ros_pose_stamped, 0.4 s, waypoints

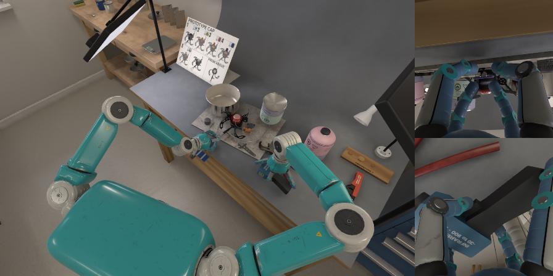R 464 -332 931, 0 1 -100, -95 31 0, 41, tips 0 -28 122, 89 0 115, 0 27 123, -84 0 118. L 569 -24 891, 77 -34 -54, 0 85 -53, 29, tips 0 22 123, 19 0 123, 0 -20 123, -19 0 123. Base. Camera -20 -285 1737, 55 28 -79, 40 -92 -5
right_pose: {position: {x: 0.4645, y: -0.3316, z: 0.9313}, orientation: {x: -0.587, y: 0.810, z: 0.002, w: 0.001}}
right_gripper: {position: 0.0411}
right_thumb: {thumb_x: 0.0000, thumb_y: -0.0275, thumb_z: 0.1224}
right_index: {index_x: 0.0888, index_y: 0.0000, index_z: 0.1149}
right_middle: {middle_x: 0.0000, middle_y: 0.0269, middle_z: 0.1230}
right_ring: {ring_x: -0.0843, ring_y: 0.0000, ring_z: 0.1180}
left_pose: {position: {x: 0.5687, y: -0.0240, z: 0.8913}, orientation: {x: -0.118, y: 0.868, z: -0.251, w: 0.411}}
left_gripper: {position: 0.0293}
left_thumb: {thumb_x: 0.0000, thumb_y: 0.0225, thumb_z: 0.1226}
left_index: {index_x: 0.0192, index_y: 0.0000, index_z: 0.1233}
left_middle: {middle_x: 0.0000, middle_y: -0.0202, middle_z: 0.1229}
left_ring: {ring_x: -0.0188, ring_y: 0.0000, ring_z: 0.1234}
base: {forward: 0.0000, left: 0.0000, turn_left: 0.000}

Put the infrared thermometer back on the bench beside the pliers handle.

right_pose: {position: {x: 0.4646, y: -0.3318, z: 0.9204}, orientation: {x: -0.587, y: 0.810, z: 0.003, w: 0.007}}
right_gripper: {position: 0.0264}
right_thumb: {thumb_x: 0.0000, thumb_y: -0.0115, thumb_z: 0.1154}
right_index: {index_x: 0.0850, index_y: 0.0000, index_z: 0.1178}
right_middle: {middle_x: 0.0000, middle_y: 0.0030, middle_z: 0.1120}
right_ring: {ring_x: -0.0851, ring_y: 0.0000, ring_z: 0.1177}
left_pose: {position: {x: 0.5543, y: -0.0181, z: 0.8957}, orientation: {x: -0.118, y: 0.868, z: -0.251, w: 0.411}}
left_gripper: {position: 0.0265}
left_thumb: {thumb_x: 0.0000, thumb_y: 0.0205, thumb_z: 0.1230}
left_index: {index_x: 0.0194, index_y: 0.0000, index_z: 0.1231}
left_middle: {middle_x: 0.0000, middle_y: -0.0197, middle_z: 0.1239}
left_ring: {ring_x: -0.0192, ring_y: 0.0000, ring_z: 0.1231}
